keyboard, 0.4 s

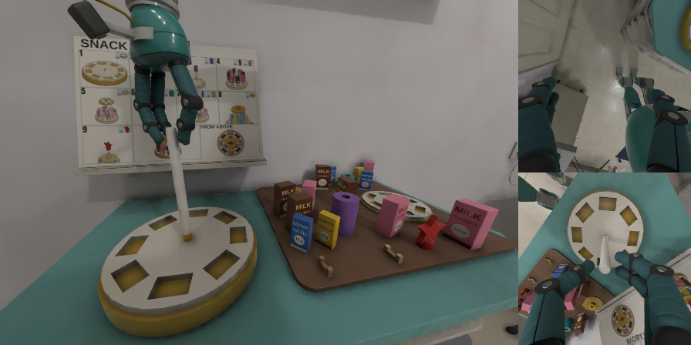R -132 24 272, 1 100 0, -87 1 49, 28, tips 0 -23 145, 12 22 147, -12 22 146. L -384 -59 -111, 0 100 0, 82 0 57, 126, tips 0 75 145, 12 -74 147, -12 -74 147. Base. Head -35 18. Camera 263, 0 31 95, 100 0 0

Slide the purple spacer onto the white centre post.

R> d6 r25 w2 z5 thumb 0 -4 0 index 0 4 0 middle 0 3 0
